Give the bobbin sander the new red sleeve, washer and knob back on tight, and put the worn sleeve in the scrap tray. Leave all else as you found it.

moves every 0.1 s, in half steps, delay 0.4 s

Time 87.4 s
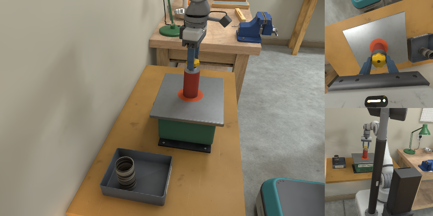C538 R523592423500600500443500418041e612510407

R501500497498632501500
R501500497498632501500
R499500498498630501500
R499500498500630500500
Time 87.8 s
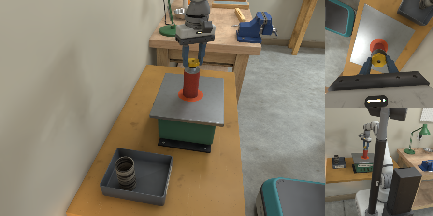C538 R523592424500600500400500494041e612510407

R499500498500630500500
R499500498500622500500
R500500500500580500500
R500500500500534500500
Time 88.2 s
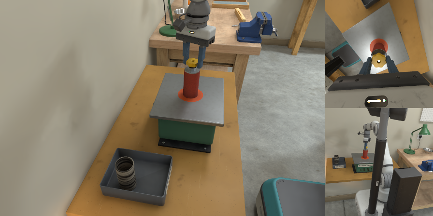C538 R523592423500600500433500574041e612510407

hold
hold
R500500500500500500510
R500500500500500500509
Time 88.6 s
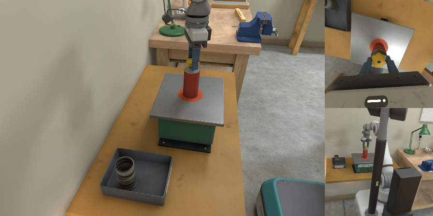C538 R523592423500600500496500600041e612510407

hold
hold
R500500500500492500500
R500500500500450500500
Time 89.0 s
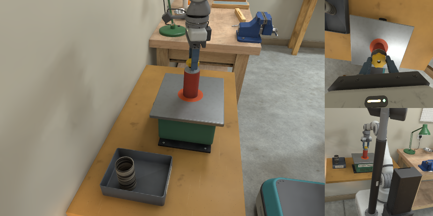C538 R523592423500600500497500600046e612510407

R500500500498404501500
R500498500498376501500
R500498500500370500500
R500500500500370500500
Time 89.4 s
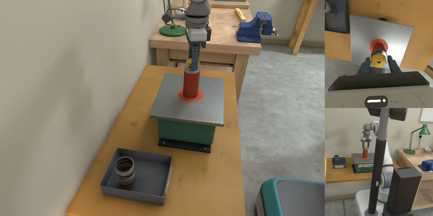C538 R523592423500600500492500600050e612510407

R502500499500370500500
R500500500500370500500
R500498500501370502500
R500500500500370500500
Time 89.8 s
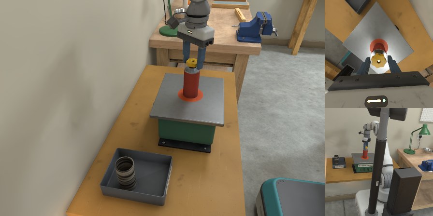C538 R523592423500600500421500561050e612510407

R502500499500370500500
R500500500500370500500
R500500500500370500500
R500500500500370500500
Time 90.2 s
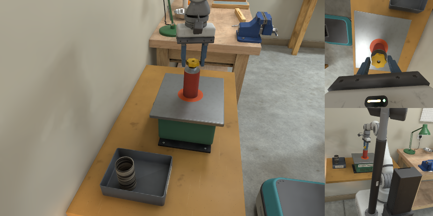C538 R523592423500600500403500476050e612510407

R500500500500370500500
R500498500500370500500
R502498499500370500500
R502500499500370500500
